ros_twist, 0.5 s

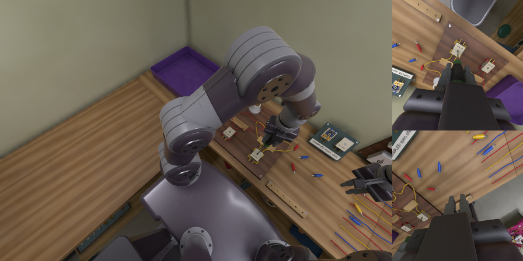R 426 -255 172, 0 0 -100, -45 -89 0, 14. L 383 35 174, 0 0 -100, -33 94 0, 31. Base. Camera -12 46 749, 34 34 -88, 71 -70 0

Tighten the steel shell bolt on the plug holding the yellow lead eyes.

right_twist: {linear: {x: 0.000, y: 0.000, z: 0.000}, angular: {x: 0.00, y: 0.00, z: 0.00}}
right_gripper: {position: 0.014}
left_twist: {linear: {x: -0.005, y: 0.002, z: 0.000}, angular: {x: 0.00, y: 0.00, z: 2.19}}
left_gripper: {position: 0.021}
cmd_vel: {linear: {x: 0.000, y: 0.000}, angular: {z: 0.000}}
